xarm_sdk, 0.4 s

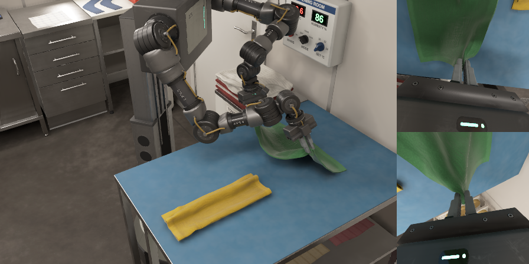R 631 -174 981, 45 0 -89, 62 72 31, 10. L 378 6 967, 18 -6 -98, -71 -70 -9, 6. Base. Camera 725 -1476 1959, -31 75 -58, 93 35 -4
right.set_servo_cartesian([630.7, -174.1, 981.1, 160.6, 19.1, 132.3])
right.set_gripper_position(80)
left.set_servo_cartesian([377.6, 5.7, 967.5, -175.0, -9.8, -46.4])
left.set_gripper_position(44)
base.move(0.0, 0.0, 0.0)

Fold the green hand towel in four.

right.set_servo_cartesian([618.3, -199.8, 1019.0, 154.9, 19.7, 127.5])
right.set_gripper_position(43)
left.set_servo_cartesian([389.2, -3.3, 1002.9, -172.3, -8.2, -52.4])
left.set_gripper_position(56)
